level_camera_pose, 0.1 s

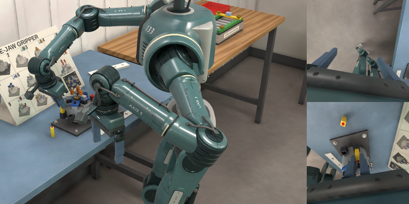R -329 839 1484, 23 91 35, -81 -1 58, 11. L -106 707 1012, 1 100 1, -58 0 82, 110. Base. Camera 945, 1 48 88, 100 -3 0
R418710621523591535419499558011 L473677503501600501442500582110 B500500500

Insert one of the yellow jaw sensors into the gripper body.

R418710620523591535418499557008
